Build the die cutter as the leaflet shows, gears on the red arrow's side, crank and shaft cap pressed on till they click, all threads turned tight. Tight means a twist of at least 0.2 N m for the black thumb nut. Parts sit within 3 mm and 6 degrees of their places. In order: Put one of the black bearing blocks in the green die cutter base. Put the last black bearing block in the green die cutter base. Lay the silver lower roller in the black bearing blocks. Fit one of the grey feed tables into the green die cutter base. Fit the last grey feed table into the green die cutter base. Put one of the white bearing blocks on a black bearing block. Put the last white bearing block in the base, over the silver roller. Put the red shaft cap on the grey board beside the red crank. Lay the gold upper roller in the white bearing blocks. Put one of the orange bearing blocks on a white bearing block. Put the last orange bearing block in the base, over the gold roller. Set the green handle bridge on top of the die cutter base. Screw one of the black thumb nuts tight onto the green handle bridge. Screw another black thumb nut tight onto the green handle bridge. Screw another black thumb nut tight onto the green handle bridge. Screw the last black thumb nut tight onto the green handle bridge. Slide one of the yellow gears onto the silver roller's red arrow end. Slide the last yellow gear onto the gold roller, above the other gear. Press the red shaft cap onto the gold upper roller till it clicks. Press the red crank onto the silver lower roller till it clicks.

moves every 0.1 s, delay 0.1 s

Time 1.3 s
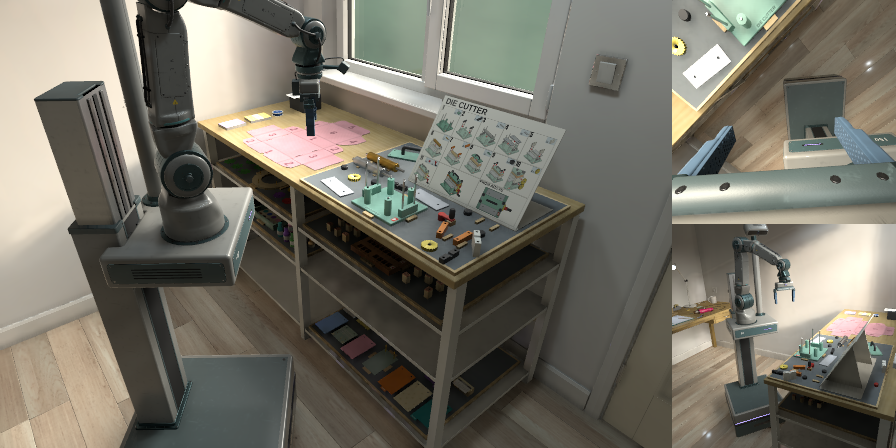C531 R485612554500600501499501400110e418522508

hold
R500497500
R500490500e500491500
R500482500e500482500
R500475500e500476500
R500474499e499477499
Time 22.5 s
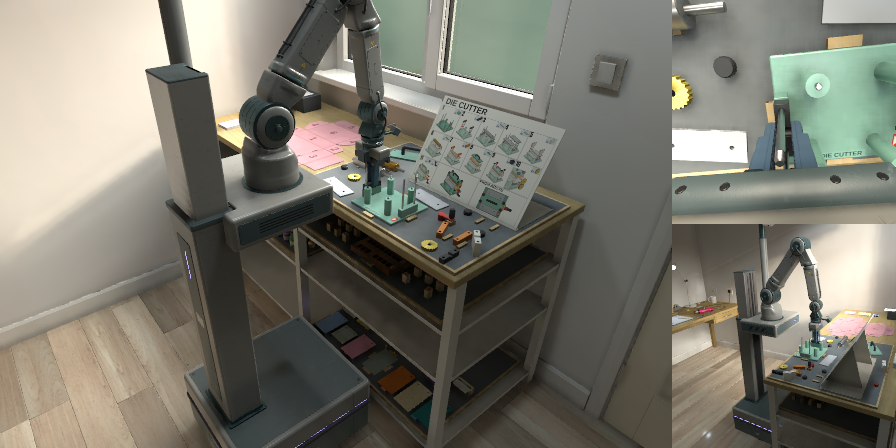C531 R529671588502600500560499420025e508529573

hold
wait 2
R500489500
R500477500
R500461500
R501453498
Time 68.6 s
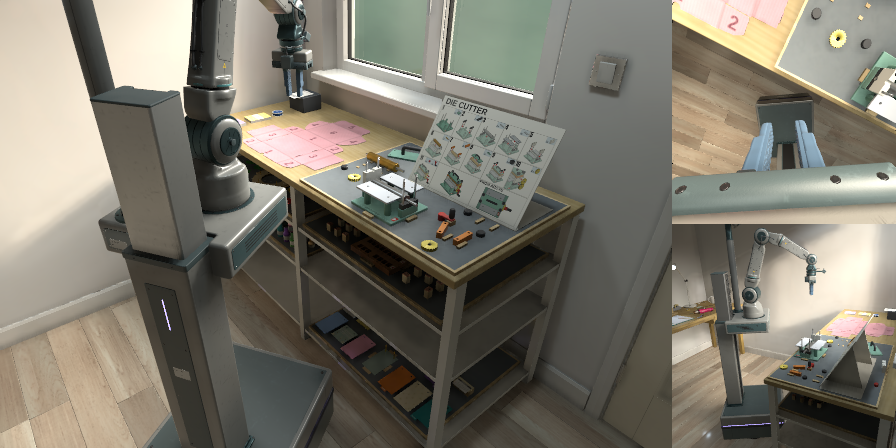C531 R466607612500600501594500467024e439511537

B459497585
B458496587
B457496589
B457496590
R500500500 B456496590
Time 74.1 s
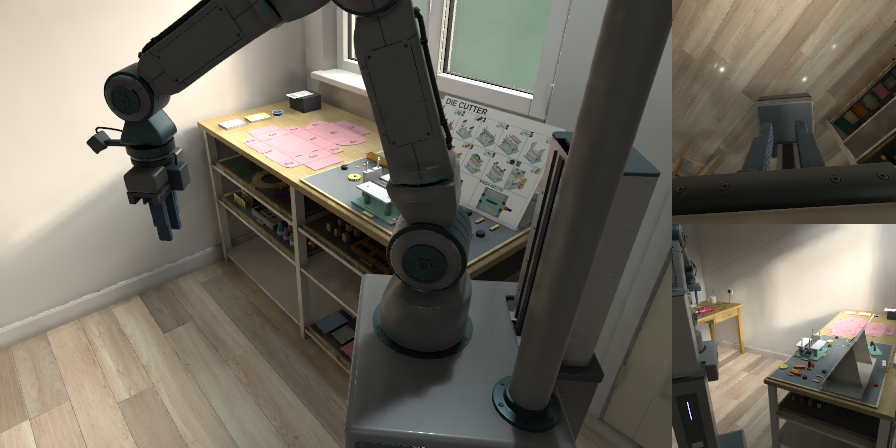C531 R437607419499600500512500599024e515511408

B422502503
B421501504
B420501504
B419501504
B420501503
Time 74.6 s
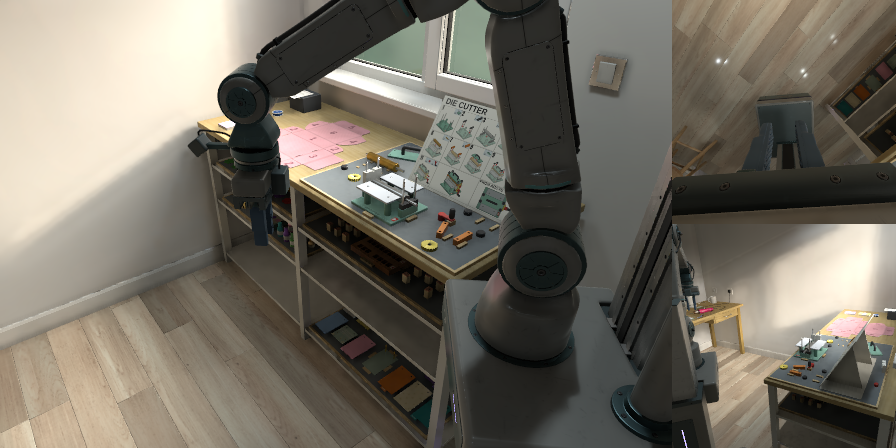C531 R476607415499600500512500599024e555511403

B420501503
B422501503
B422501503
B424500503
B426500504
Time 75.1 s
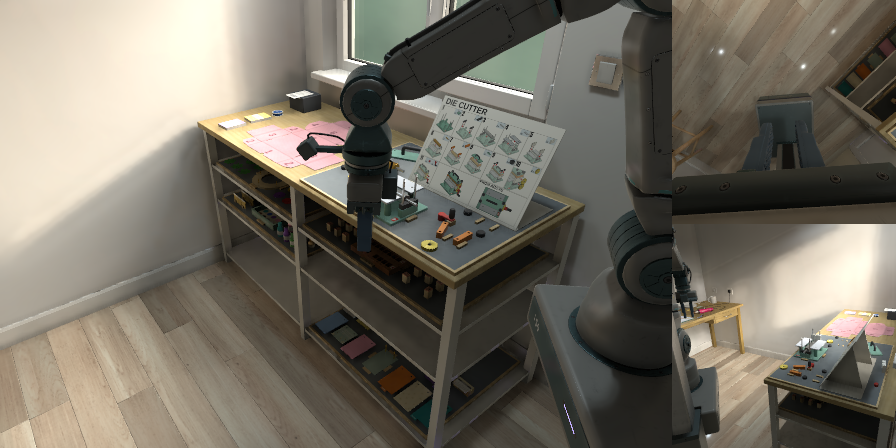C531 R516607410499600500512500599024e595511399

B429500504
B432500503
B435500503
B438500503
B441500503
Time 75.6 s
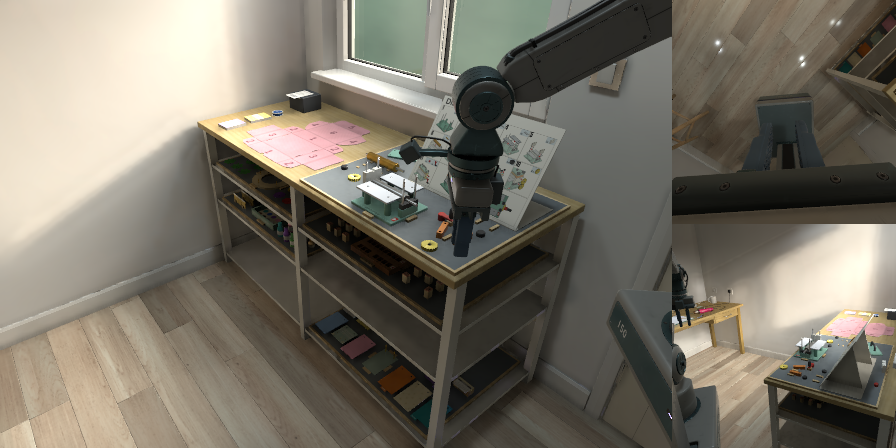C531 R549607406499600500512500599024e630511394

B445500502
B449500502
B454499502
B459499503
B464499502
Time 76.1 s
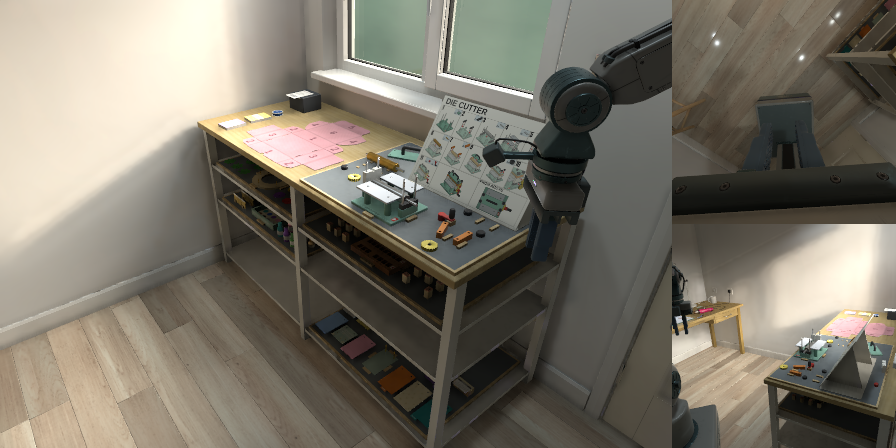C531 R579607402499600500512500599024e658511391

B468500500
B473500499
B479500499
B484500500
B490500500
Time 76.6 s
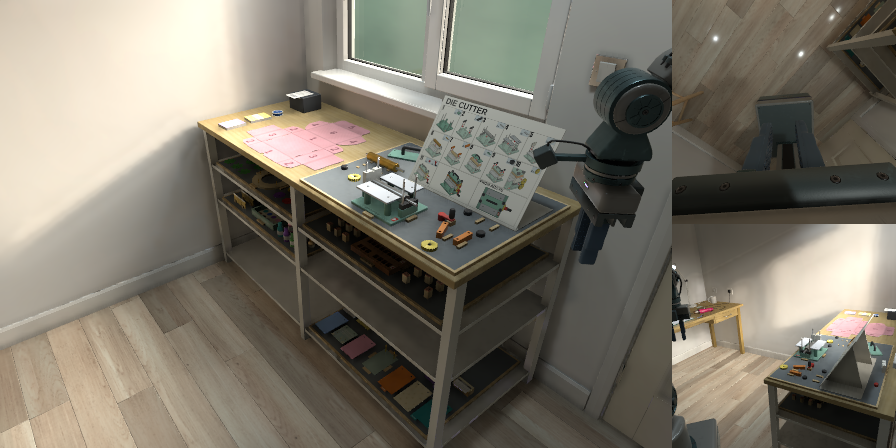C531 R594607399499600500512500599024e673511389

B495500499
B498500495
B497500485
B494500472
R501500501 B491500459
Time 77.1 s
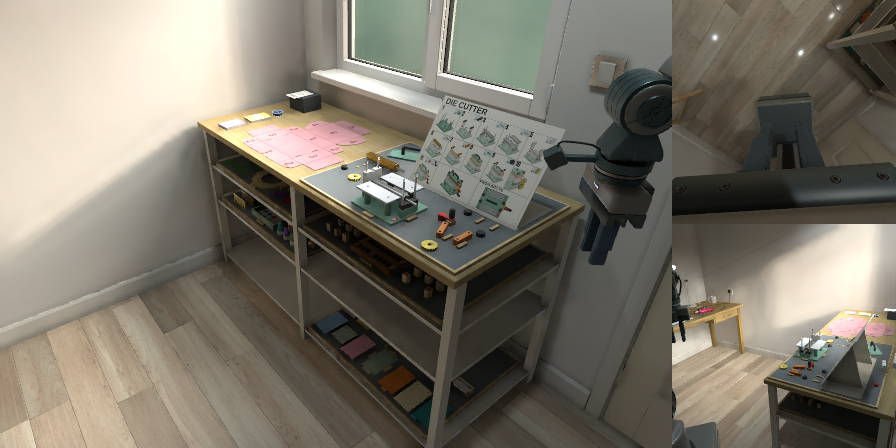C531 R597607399499600500512500599024e676511389

R501500502 B489500449
B487500440
B486501433
B484501426
R500500501499501500500 B483501421
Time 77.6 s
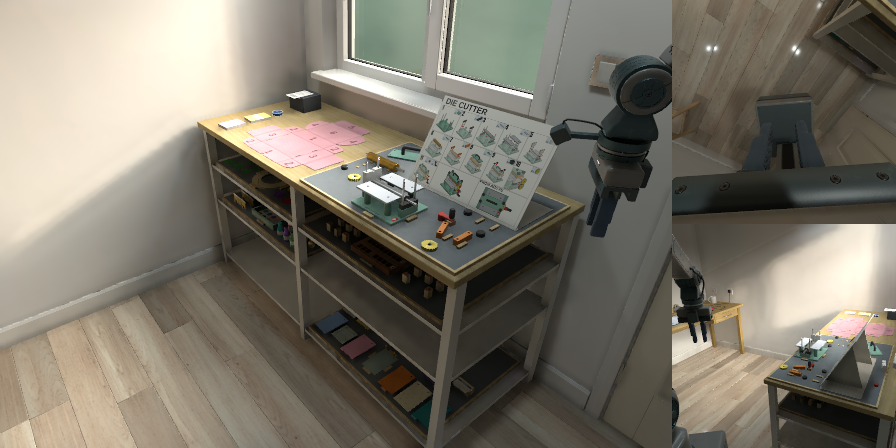C531 R609607420499600500530500595024e684511395

B481501418
B481501416
B481501415
B482501417
B483501421
